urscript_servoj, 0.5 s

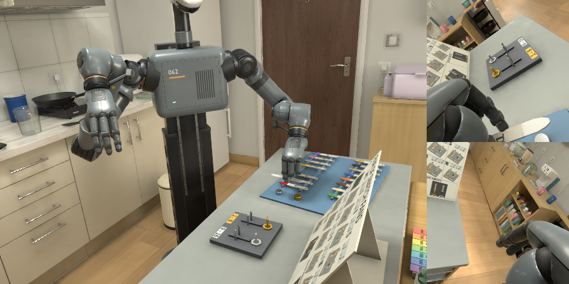R joints 19 38 9 138 41 -114 29, 480 -301 325, 0 0 -100, 100 0 0, 96, tips 17 -13 122, 29 106 123, 6 107 125, -18 107 121. L joints -15 45 -8 134 48 -67 -8, 431 237 84, 0 -2 -100, -78 62 -1, 4, tips 16 -31 124, 25 -58 125, 6 -44 70, -13 -40 62. Torso joints 707. Base. Camera 1334 -260 596, -91 24 -34, 28 96 -7
servoj([0.3353, 0.6695, 0.1519, 2.4017, 0.7139, -1.9982, 0.4981]) # right
rq_move(0) # right
set_thumb([0.017, -0.013, 0.122]) # right
set_index([0.029, 0.106, 0.123]) # right
set_middle([0.006, 0.107, 0.125]) # right
set_ring([-0.018, 0.107, 0.121]) # right
servoj([-0.2536, 0.7770, -0.1359, 2.3406, 0.8308, -1.1636, -0.1322]) # left
rq_move(245) # left
set_thumb([0.016, -0.031, 0.124]) # left
set_index([0.025, -0.058, 0.125]) # left
set_middle([0.006, -0.044, 0.070]) # left
set_ring([-0.013, -0.040, 0.062]) # left
set_torso([0.707])
set_base([0.000, 0.000, 0.0000])

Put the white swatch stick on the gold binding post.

servoj([0.3334, 0.6688, 0.1550, 2.4016, 0.7154, -1.9979, 0.4960]) # right
servoj([0.1029, 0.6074, -0.4307, 2.1458, 0.5817, -1.2269, 0.1071]) # left
rq_move(254) # left
set_thumb([0.017, -0.035, 0.123]) # left
set_index([0.025, -0.055, 0.124]) # left
set_middle([0.006, -0.044, 0.071]) # left
set_ring([-0.013, -0.040, 0.063]) # left
set_base([0.000, 0.000, -0.0003])
